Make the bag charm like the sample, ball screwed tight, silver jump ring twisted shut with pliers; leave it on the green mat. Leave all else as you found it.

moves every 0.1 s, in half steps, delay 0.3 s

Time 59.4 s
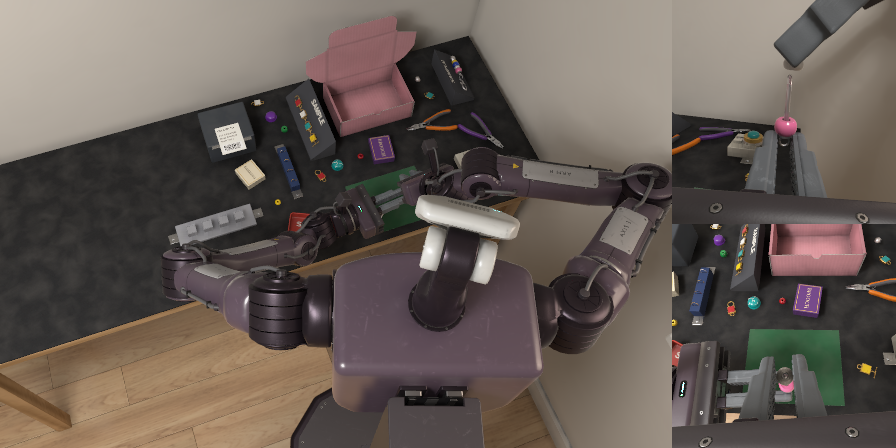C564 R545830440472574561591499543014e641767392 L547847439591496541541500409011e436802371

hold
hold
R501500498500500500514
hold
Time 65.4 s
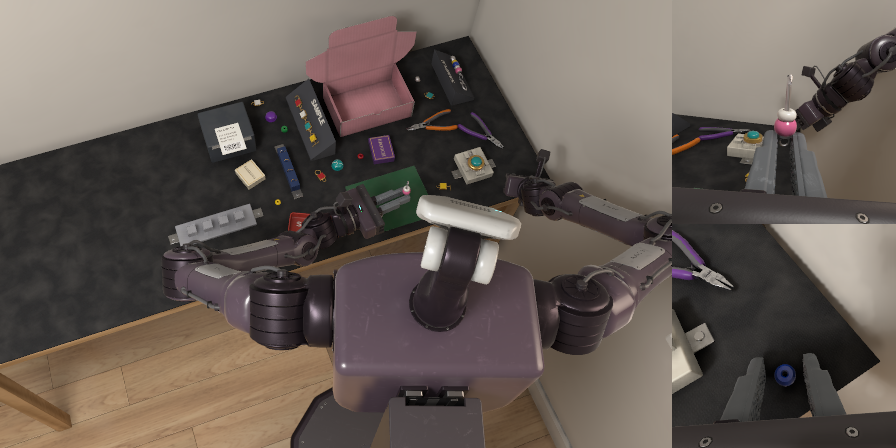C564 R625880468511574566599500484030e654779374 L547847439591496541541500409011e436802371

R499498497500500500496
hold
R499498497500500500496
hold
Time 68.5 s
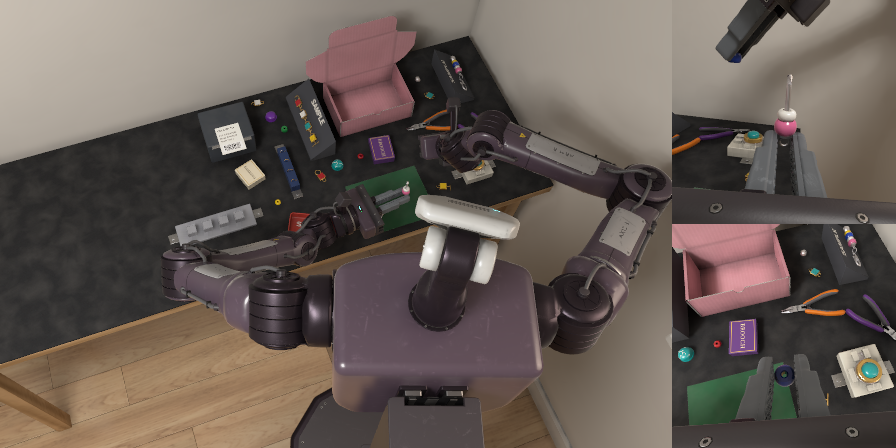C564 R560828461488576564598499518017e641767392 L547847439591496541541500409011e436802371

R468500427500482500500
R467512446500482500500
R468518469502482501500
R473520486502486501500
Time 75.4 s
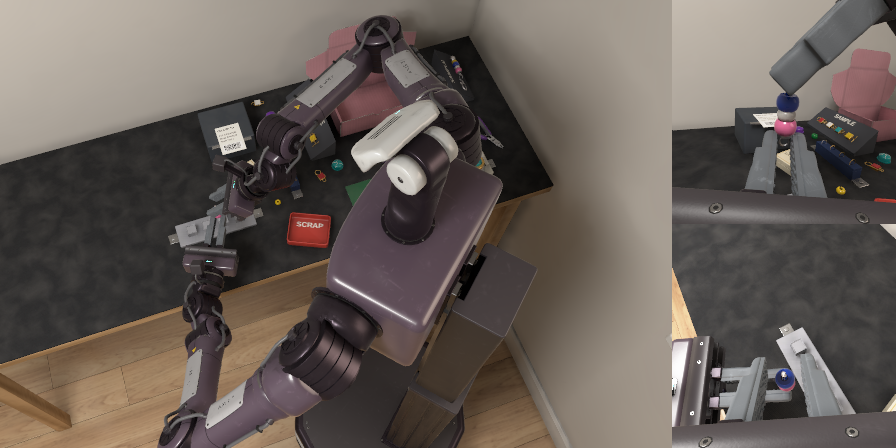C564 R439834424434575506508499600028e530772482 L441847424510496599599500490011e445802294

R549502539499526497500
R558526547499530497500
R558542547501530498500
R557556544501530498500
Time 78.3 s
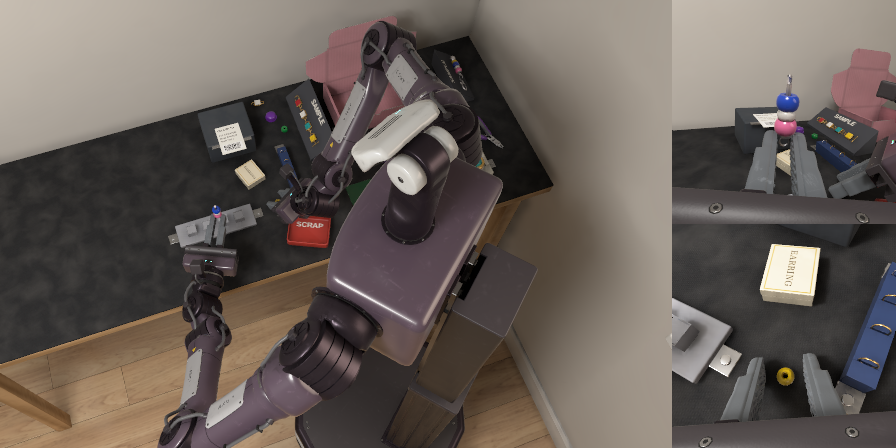C564 R470880453448574543563500577032e533776483 L441847425510496599599500490011e445802294

hold
hold
hold
R502500501500500500496
hold
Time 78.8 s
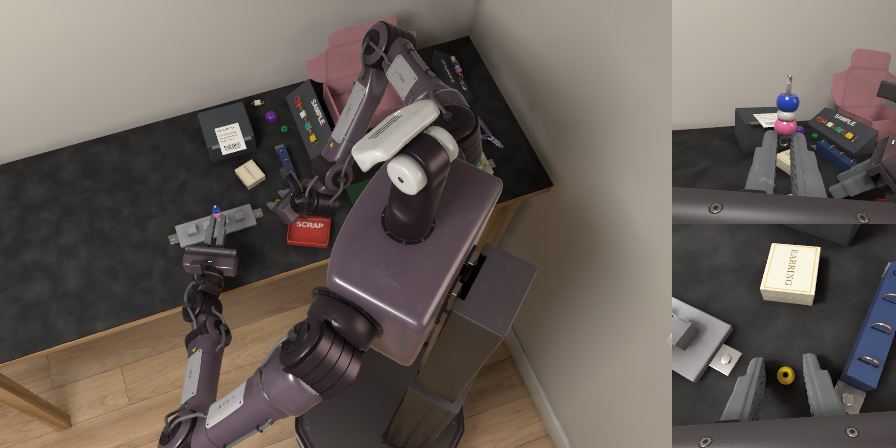C564 R470880453448574543563500577028e534776483 L441847425510496599599500490011e445802294

R503498499500500500496
hold
R501498498500500500496
hold
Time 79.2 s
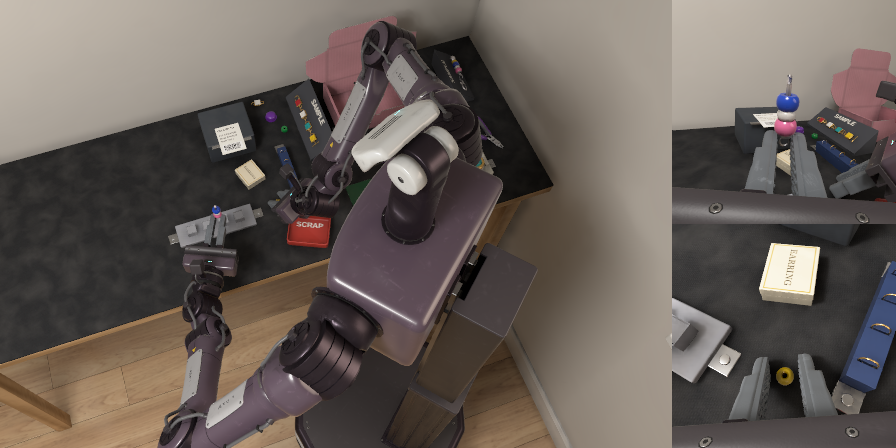C564 R470880453448574543563500577020e534776483 L441847425510496599599500490011e445802294

R503500499500500500496
hold
hold
hold
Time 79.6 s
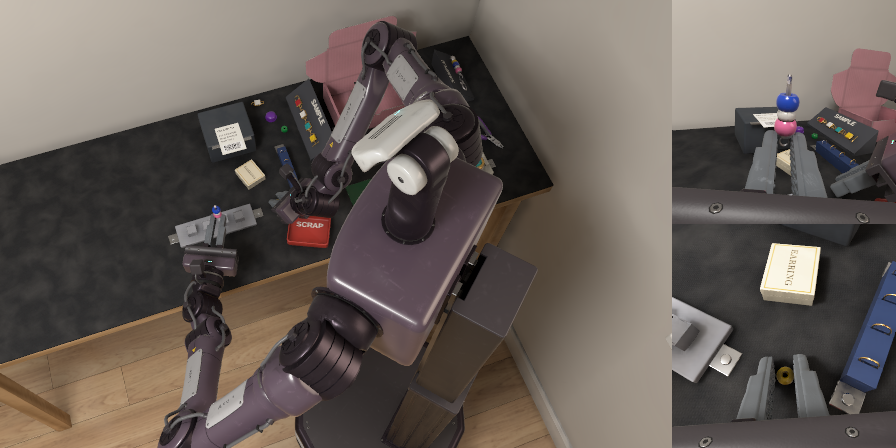C564 R470880453448574543563500577014e534776483 L441847425510496599599500490011e445802294

R503500499500500500496
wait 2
R503476499
R504450491
R507440468500492500500
R512442442498484499500
R512444427498482499500
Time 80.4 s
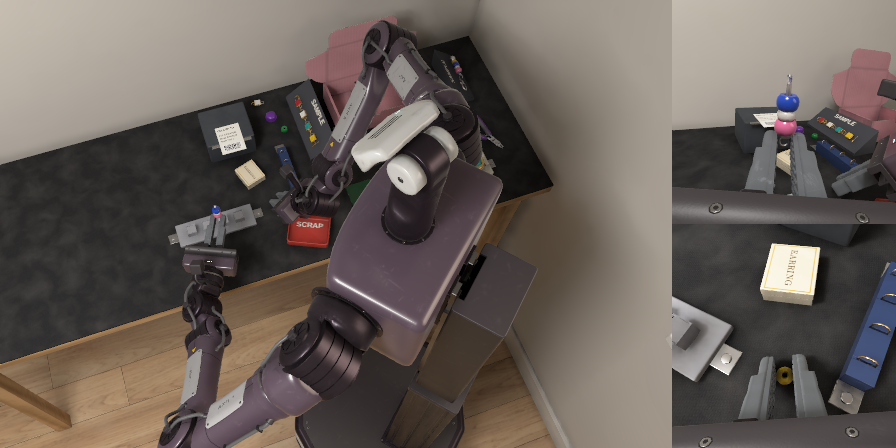C564 R470878453448574542563500577014e535775483 L441847425510496599599500490011e445802294

R510444422501480498500
R500442424501478498500
R486438431498476499500
R473434442498472499500e523550488
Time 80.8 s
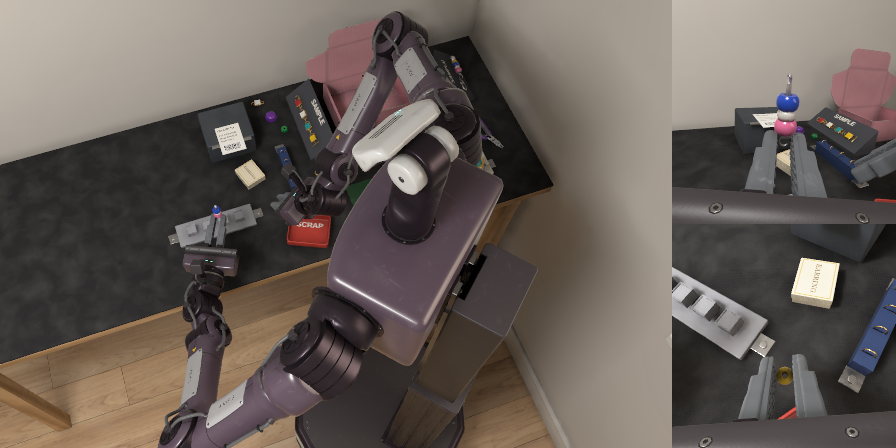C564 R472865442445575536555500583014e539773485 L441847425510496599599500490011e445802294

R462432453500472500500e502556479
R448432464501474503500e487554475
R440436476501476503500e470532478
R437440490502478501500e461504490
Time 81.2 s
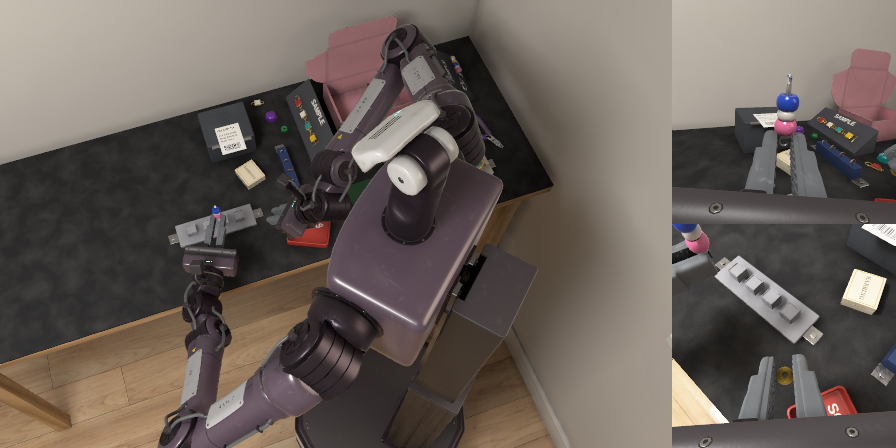C564 R468850425439576523536500593014e544785482 L441847425510496599599500490011e445802294

R439448500502482501500
R443458506501484503500
R451462507499486502500
R463468506499490502500
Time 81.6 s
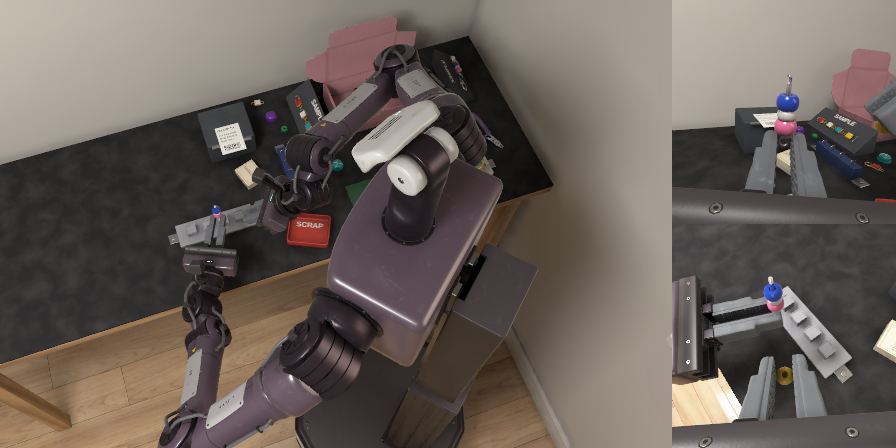C564 R456838421436575514520500598014e539789479 L441847424510496599599500490011e445802294

R471478503501492503500
R482486501
hold
hold
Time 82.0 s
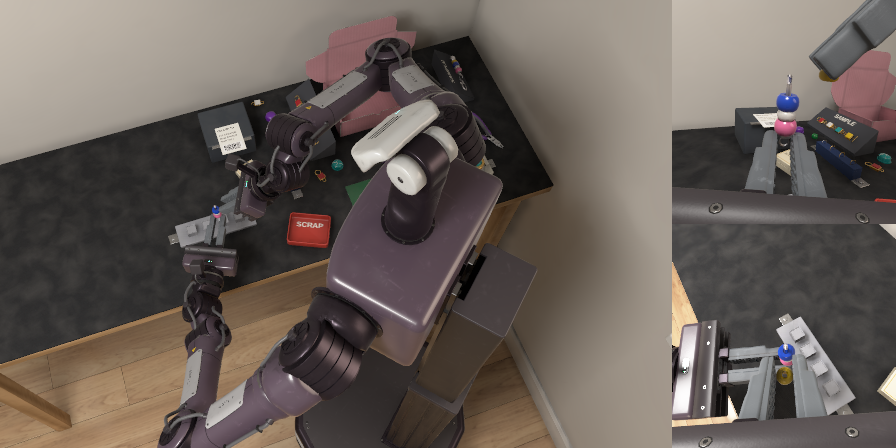C564 R445830422434575507510500599014e534784480 L441847425510496599599500490011e445802294

hold
hold
R497500501
R490502502
R486502503
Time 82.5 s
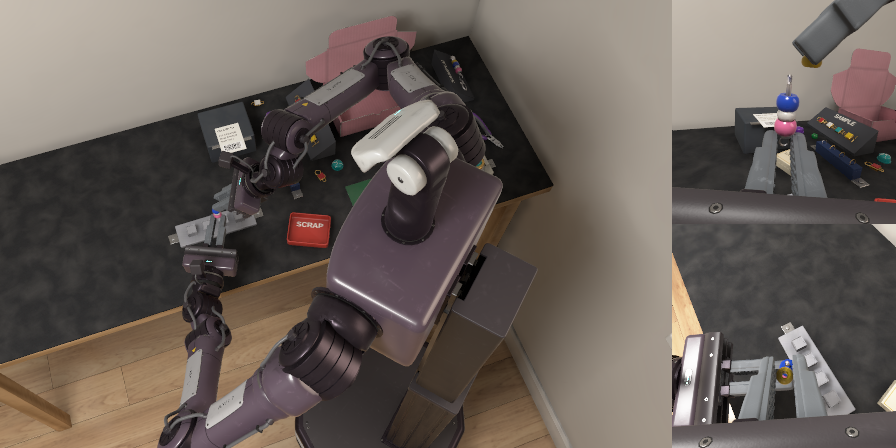C564 R443828423433574506508499600014e534784480 L441847424510496599599500490011e445802294

R488502503
R493506501
R498510499
R503514499
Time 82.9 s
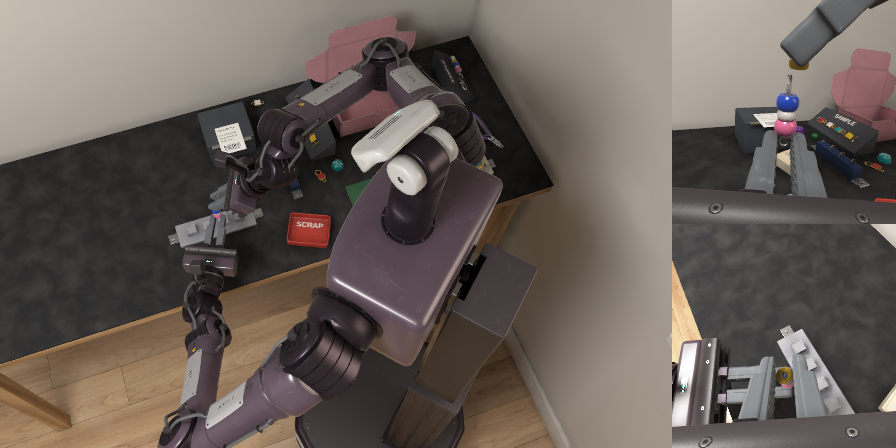C564 R440829424433574506508499600014e533784480 L441847424510496599599500490011e445802294

R503514499
hold
hold
hold
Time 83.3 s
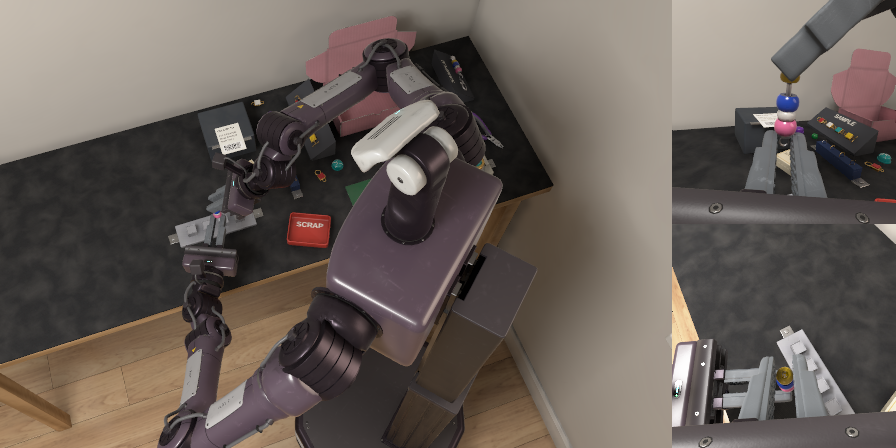C564 R439832424433574506508499600014e534785479 L441847424510496599599500490011e445802294

R503498499500500500514
hold
hold
hold
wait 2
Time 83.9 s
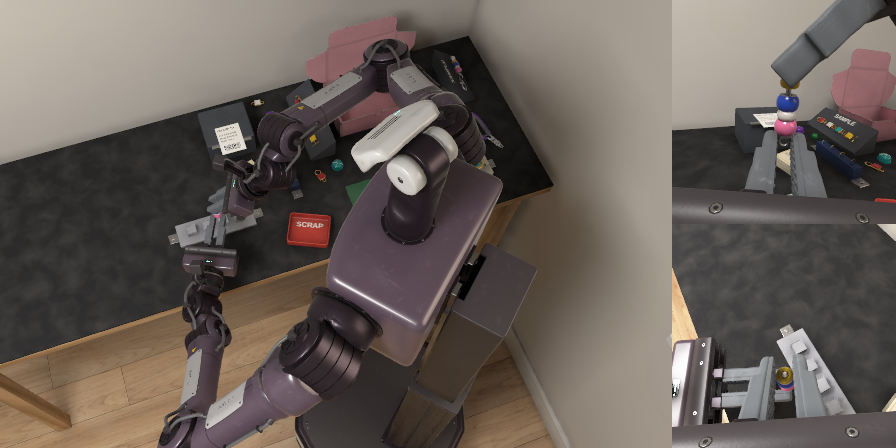C564 R439833424433574506508499600024e534785479 L441847424510496599599500490011e445802294

R508480506
R518464514499504497500
R541482535493512495500
R564508558492518492500
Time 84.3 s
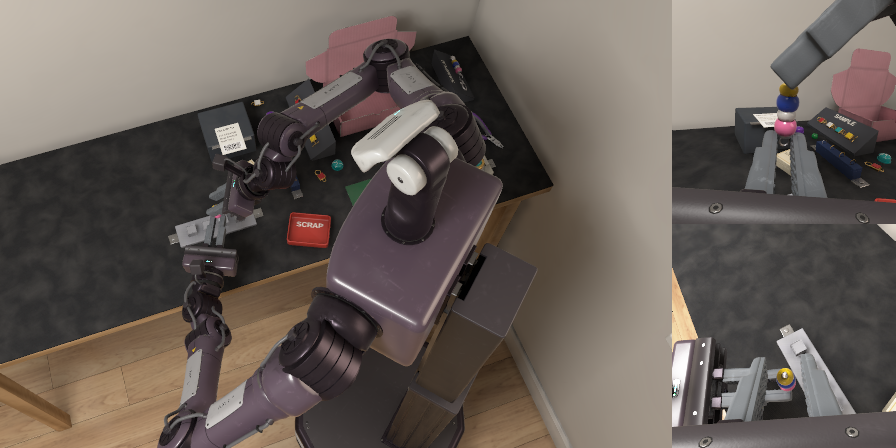C564 R439831424433574506508499600028e534784480 L441847424510496599599500490011e445802294

R578520571491522492500
R581522574491522492500
R580522572491522492500
R578522571491522492500
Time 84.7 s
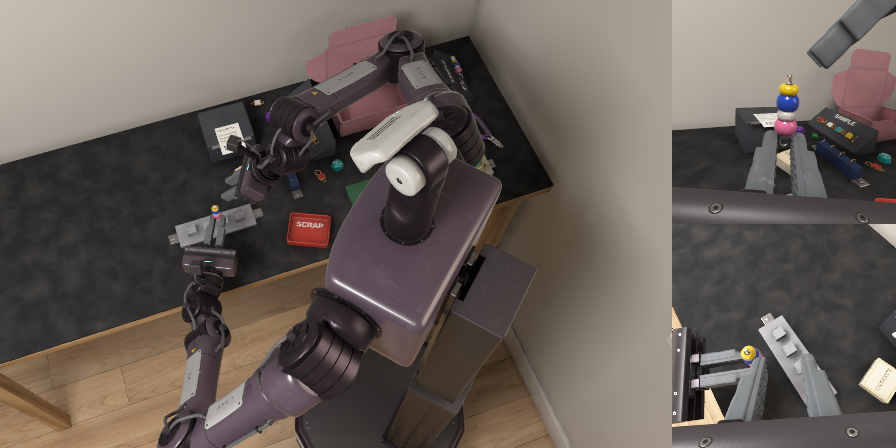C564 R452831436438578510521504598028e547781484 L441847424510496599599500490011e445802294

R576522570491522492500
R578522571491522492500
R579522569492524492500
R578520571494524493500
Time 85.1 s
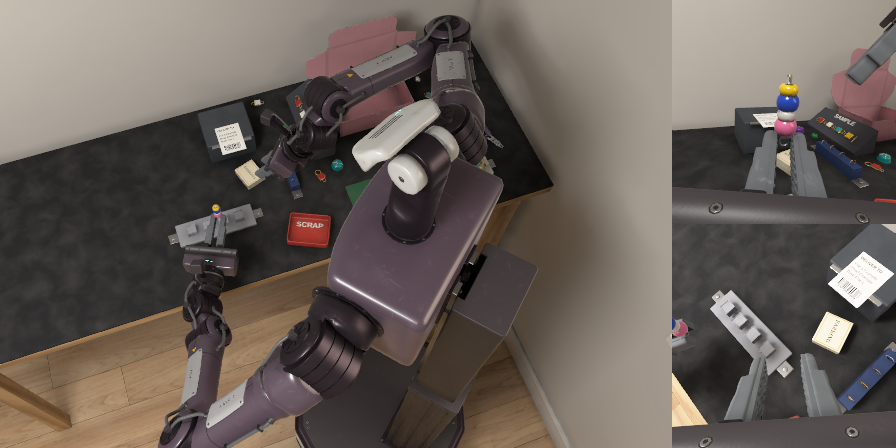C564 R469836452445583514538510592028e569773486 L441847425510496599599500490011e445802294

R578520571494524493500
R578520571494524493500
R578522571496524494500
R579522569496524494500
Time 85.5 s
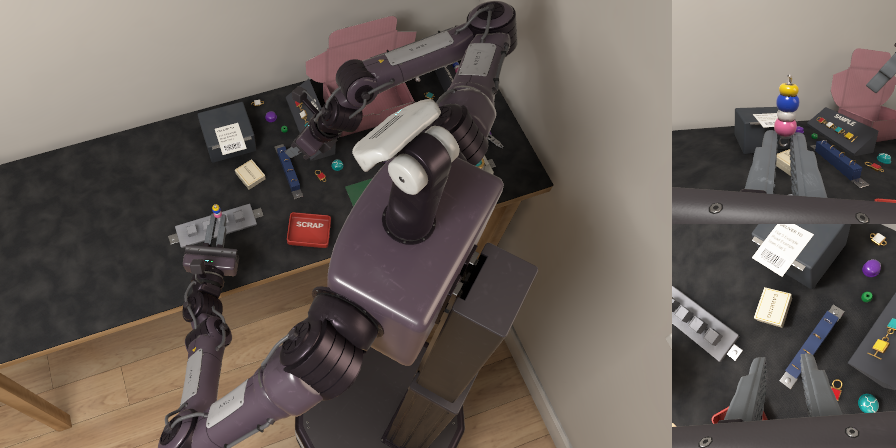C564 R484840467452586518552512584028e584763484 L441847425510496599599500490011e445802294

R579520569496524494500
R578520571494524493500e527470479
R577520568494524493500e524478480
R579520569496524494500
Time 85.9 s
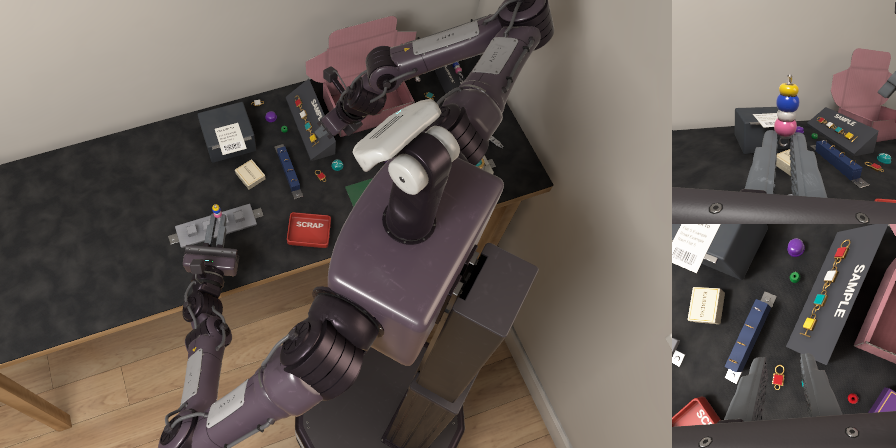C564 R504846485461589523570512571028e598748476 L441847425510496599599500490011e445802294

R579520569496524494500
R579520569496524494500
R577520568498524495500
R579520569501526494500
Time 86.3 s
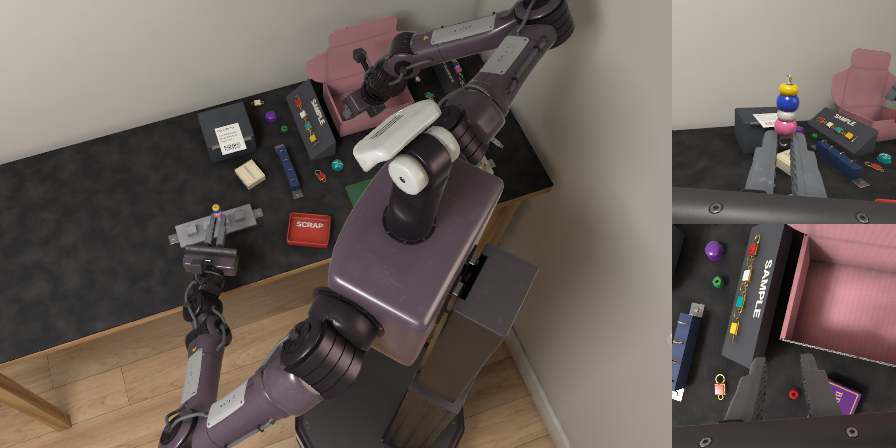C564 R522851501470592526582511556028e603742472 L441847425510496599599500490011e445802294

R579520569501526494500
R577518568500524496500
R577518568500524496500
R577518568502526496500
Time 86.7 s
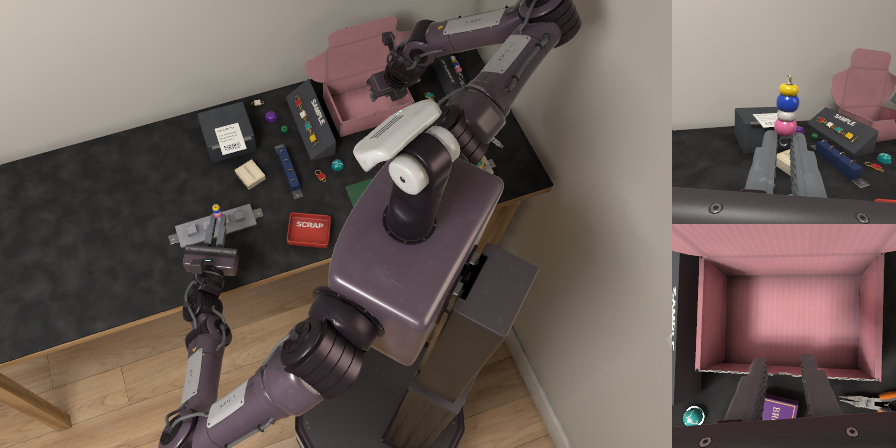C564 R539856518480593529592508539028e603740471 L441847425510496599599500490011e445802294

R575518568502526496500
R573520562502522496500
R556524552502518496500
R535530539502512496500
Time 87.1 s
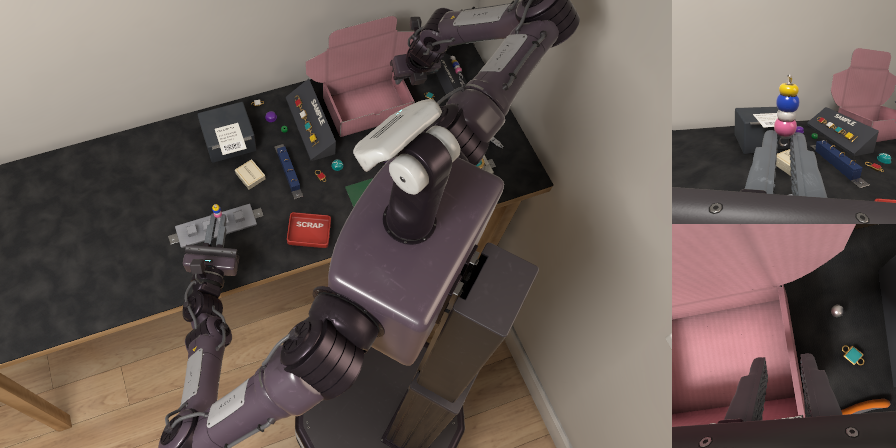C564 R554860532487594532597505523028e602741472 L441847425510496599599500490011e445802294

R517538527501506498500
R503538514
R498522506
R500504500
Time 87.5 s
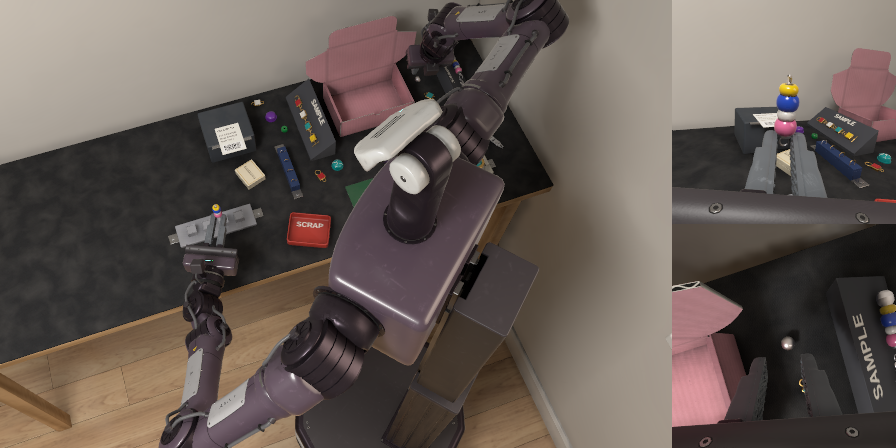C564 R565868544493594533599503511028e598748476 L441847425510496599599500490011e445802294

hold
hold
hold
hold
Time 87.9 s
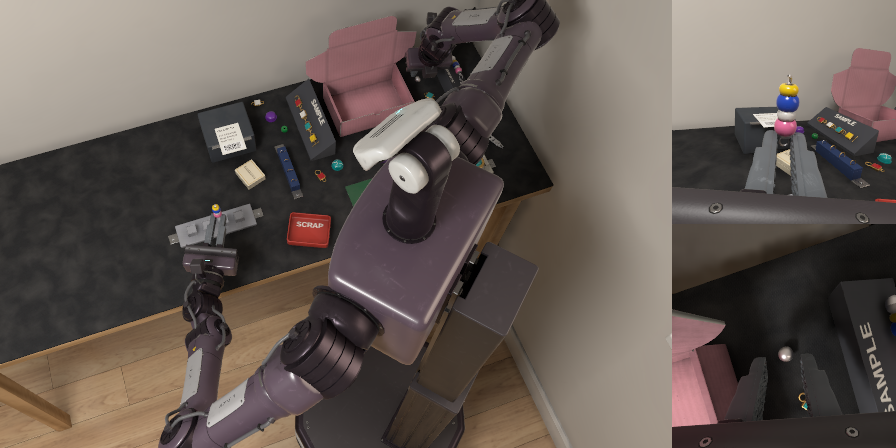C564 R565871545494594534599503511028e597750477 L441847425510496599599500490011e445802294

R499498497
hold
hold
R499496497
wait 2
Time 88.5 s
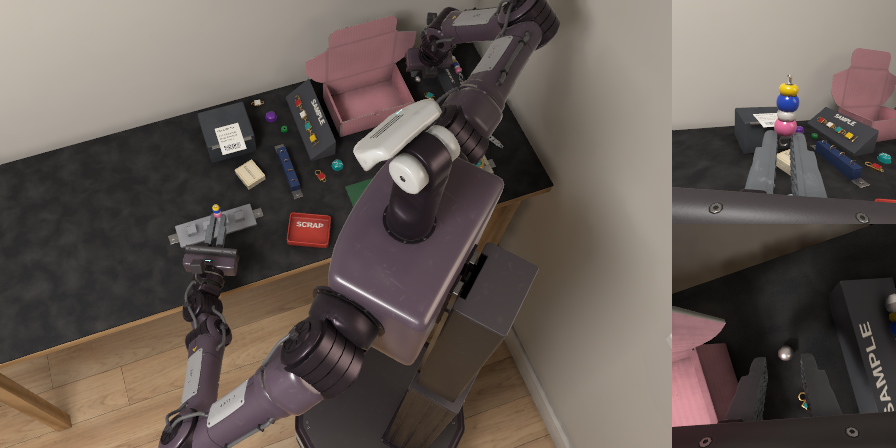C564 R564871544494594534599503511028e597750477 L441847425510496599599500490011e445802294

R500512504
R502526510
R502532512
R500528511
R499524506
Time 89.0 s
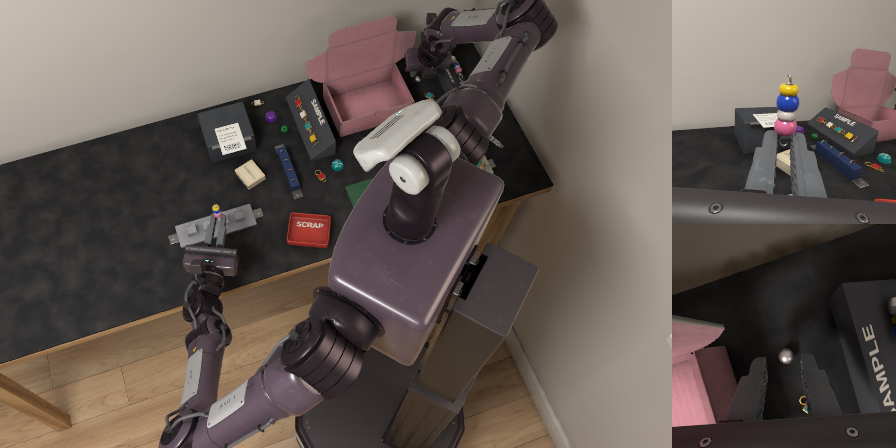C564 R564874546493594534599503511028e595753478 L441847425510496599599500490011e445802294

R500518504
R500508500
hold
hold
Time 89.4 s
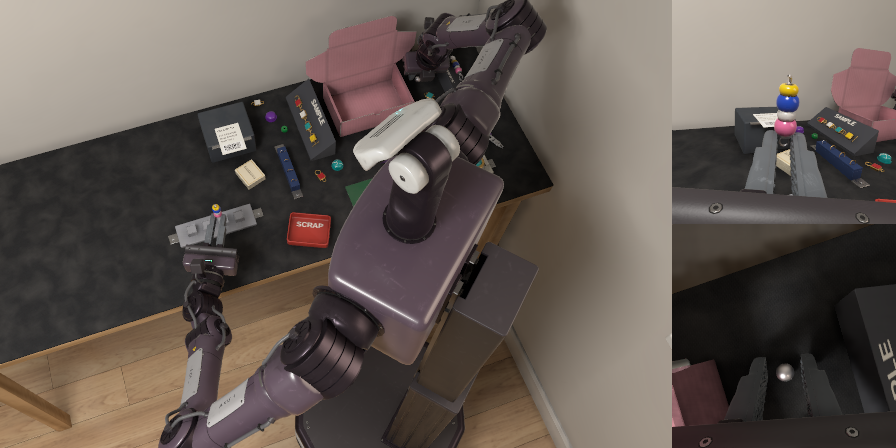C564 R564880548493594533599503511028e593758480 L441847425510496599599500490011e445802294

hold
R501498498500500500494
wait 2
R501496498500500500494
hold
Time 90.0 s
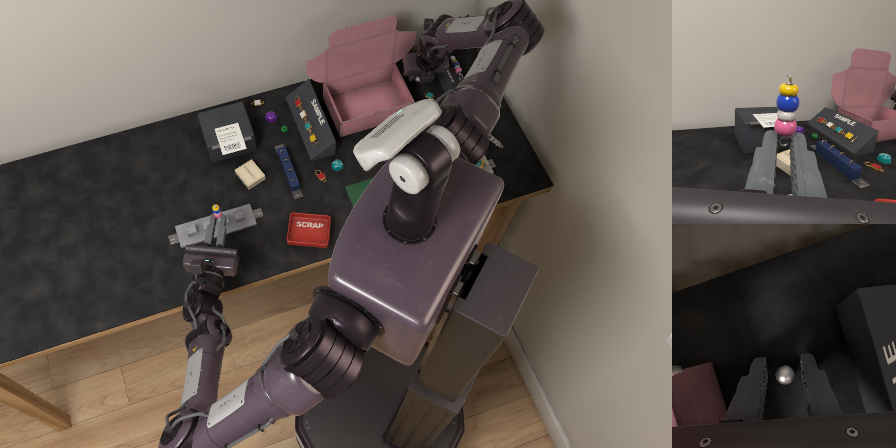C564 R564881549494594533599503511028e592759480 L441847425510496599599500490011e445802294

R502498496500500500494
hold
hold
hold
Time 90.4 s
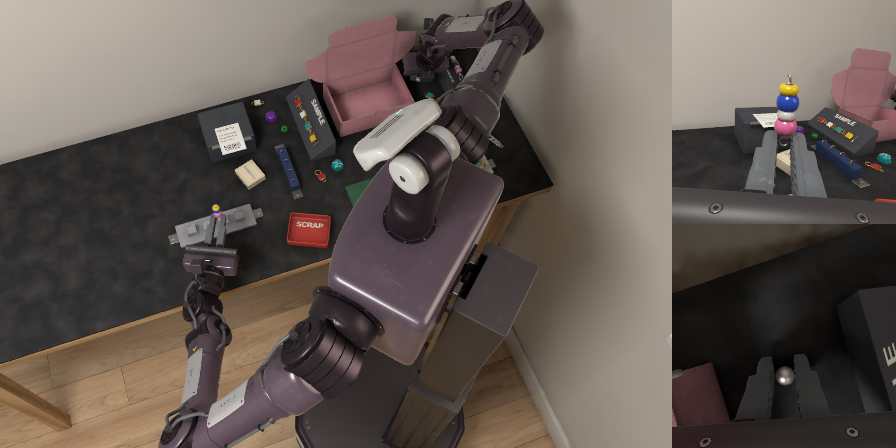C564 R564880549494594533599503511017e592758480 L441847425510496599599500490011e445802294

R501498498500500500495
R501498498500500500504
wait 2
R503472488
R503442477
R501422468
R494418458500498500500e540448469
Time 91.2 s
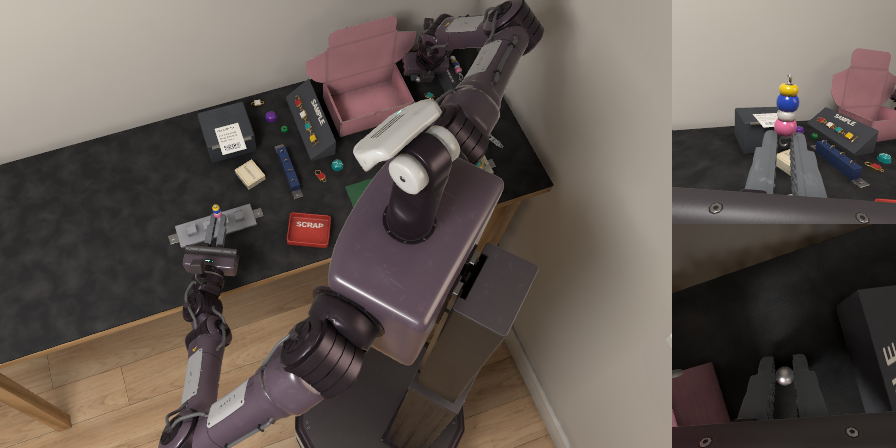C564 R564880548494594533599503511015e592759480 L441847425510496599599500490011e445802294

R477430448499488497500e532460472
R456448442495476496500
R439466434493468495500
R430476430493466495500
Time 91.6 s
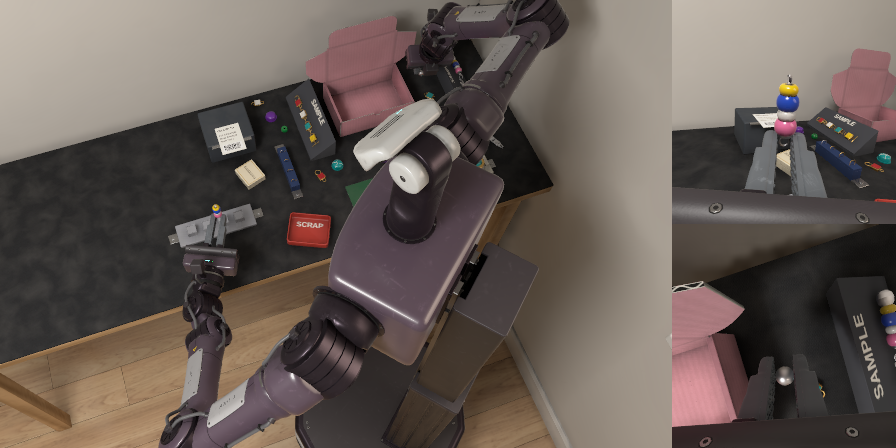C564 R563864541493594534599503512015e600747475 L441847425510496599599500490011e445802294

R427480427493464495500
R427480427493464495500
R428480425494464493500
R425480426494464493500
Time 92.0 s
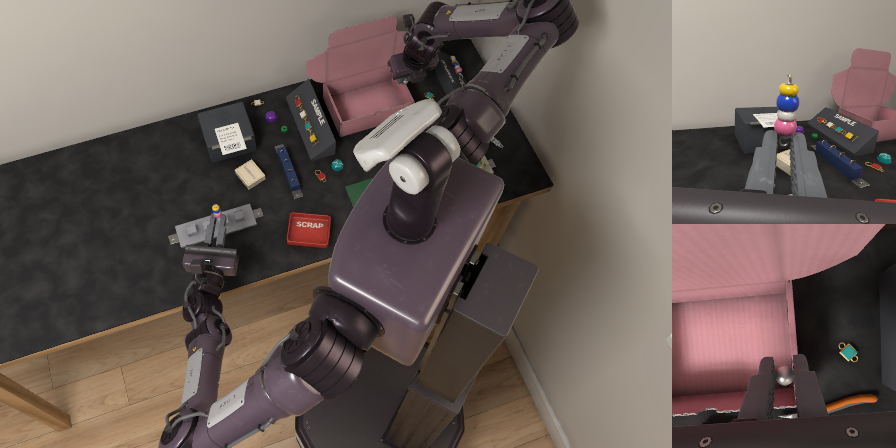C564 R547856524489596526592500540015e602741472 L441847425510496599599500490011e445802294

R425480426493464495500
R424480428494464498500
R426480429496464500500
R427480427496464500500
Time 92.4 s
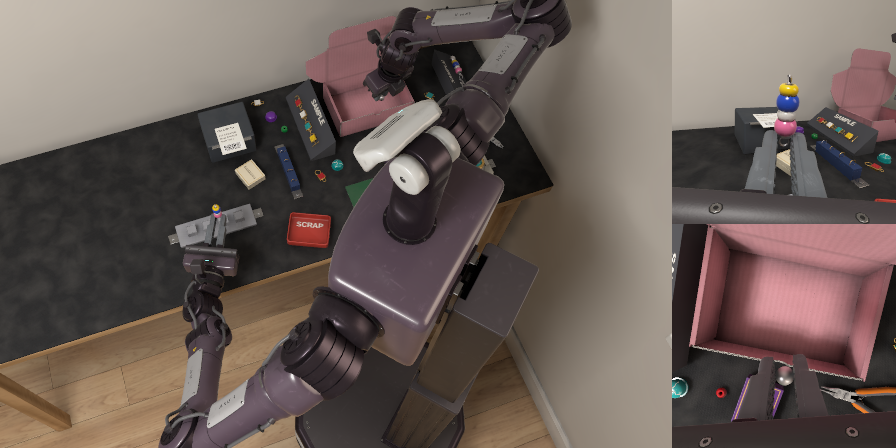C564 R530852508487597519577498564015e600745475 L441847425510496599599500490011e445802294

R425480426497464501500
R425480426497464501500
R425480426496464500500
R425478426496464500500
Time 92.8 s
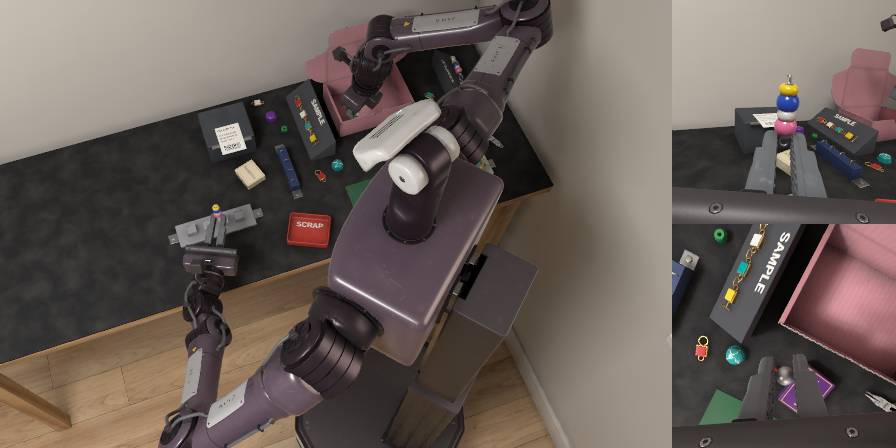C564 R516848494484598512559500581015e596750478 L441847425510496599599500490011e445802294

R427478427497464501500e433552523
R427480427497464501500e425544522
R427480427497464501500e418540519
R427480427497462503500e413524515
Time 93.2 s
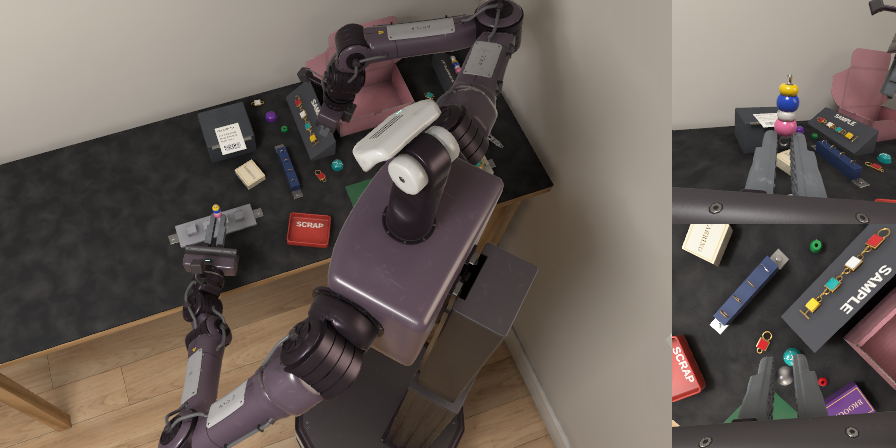C564 R499844478481598505534502594015e586761483 L441847425510496599599500490011e445802294

R427480427497464503500e408506512
R425478426498464504500e406488511
R427478427498464506500e411482505
R427478427499464508500e413472499
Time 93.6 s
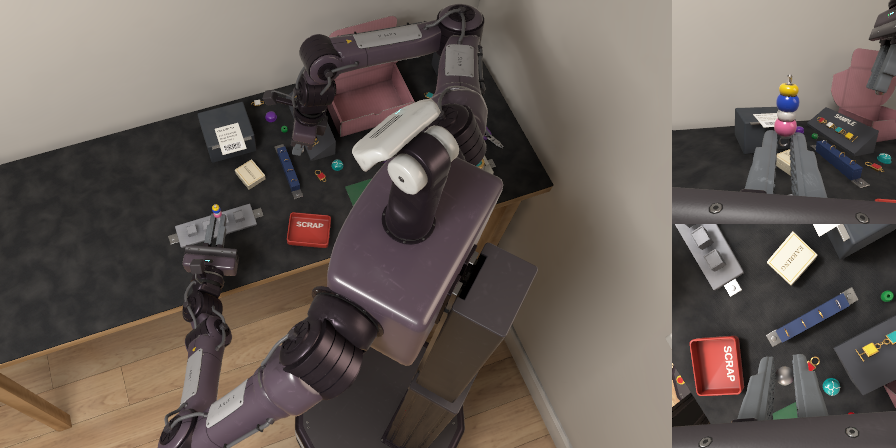C564 R482839463479598497506505600015e568769487 L441847425510496599599500490011e445802294

R427478427498464510500e414464493
R427478427498466510500e414470487
R432480431499468508500e420480483
R438482436499468508500
